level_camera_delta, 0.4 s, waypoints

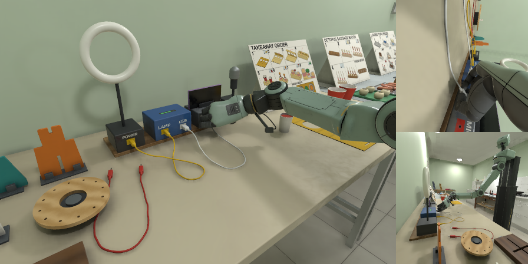R 32 351 756, -48 54 69, -84 -6 -54, 0, tips 22 41 127, 24 69 130, 8 52 83, -13 48 74. Camera 378, 0 45 89, 100 1 0

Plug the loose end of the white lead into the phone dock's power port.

R501494499483496489499t501505498i501495497m500500495r500501496
